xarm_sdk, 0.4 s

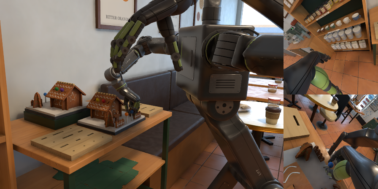R 267 -330 866, 6 -2 -100, -99 16 -7, 4, tips 15 35 124, 18 64 125, 7 45 63, -10 42 57, -21 41 52. L 306 399 1188, 0 0 -100, -100 0 0, 96, tips 15 12 123, 21 -106 124, 4 -106 125, -13 -107 122, -28 -104 102. Base. Camera 382 860 1236, -14 -97 -22, -99 13 2
right.set_servo_cartesian([267.3, -330.3, 866.2, -176.2, -0.7, -99.0])
right.set_gripper_position(36)
right.move_thumb(15.4, 35.2, 124.1)
right.move_index(17.6, 63.9, 124.9)
right.move_middle(6.7, 44.8, 63.2)
right.move_ring(-9.8, 42.1, 56.9)
right.move_little(-21.1, 41.3, 51.6)
left.set_servo_cartesian([306.1, 399.4, 1187.8, 179.9, 0.0, -90.0])
left.set_gripper_position(850)
left.move_thumb(15.1, 12.0, 123.1)
left.move_index(21.1, -105.7, 124.2)
left.move_middle(4.0, -106.2, 125.3)
left.move_ring(-12.5, -106.9, 121.5)
left.move_little(-28.1, -104.4, 102.2)
base.move(0.0, 0.0, 0.0)

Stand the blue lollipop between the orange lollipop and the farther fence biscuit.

right.set_servo_cartesian([269.4, -330.4, 866.6, -176.2, -0.7, -99.0])
right.set_gripper_position(50)
right.move_thumb(15.3, 35.1, 124.1)
right.move_index(19.3, 67.3, 124.9)
right.move_ring(-10.0, 42.3, 56.7)
right.move_little(-20.9, 40.4, 52.0)
left.set_servo_cartesian([305.9, 399.4, 1187.8, 179.9, 0.0, -90.0])
base.move(0.2, -0.1, 0.0)
